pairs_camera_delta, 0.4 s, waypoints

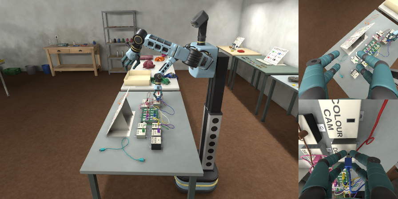R 90 -17 1883, 0 99 10, 100 1 -5, 5, tips 19 -11 131, 19 10 131, -19 15 132, -19 -15 132. L -128 -208 1136, -36 58 73, 74 -30 60, 40, tips 19 28 131, 19 -28 131, -19 -28 131, -19 28 131. Base. Camera 888, -2 -90 -43

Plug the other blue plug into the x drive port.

R: position x=+7 y=+0 z=+3 rotation rx=-0.1 ry=+0.0 rz=-0.2 grip=+1 thumb thumb_x=+0 thumb_y=-1 thumb_z=-1 index index_x=+0 index_y=+1 index_z=+0 middle middle_x=+0 middle_y=-39 middle_z=-24 ring ring_x=+0 ring_y=+38 ring_z=-24 | L: position x=+0 y=+0 z=+0 grip=-1 thumb thumb_x=+0 thumb_y=+0 thumb_z=+0 middle middle_x=+0 middle_y=+0 middle_z=+0 ring ring_x=+0 ring_y=+0 ring_z=+0 | base forward=+0 left=+0 turn_left=+0.0
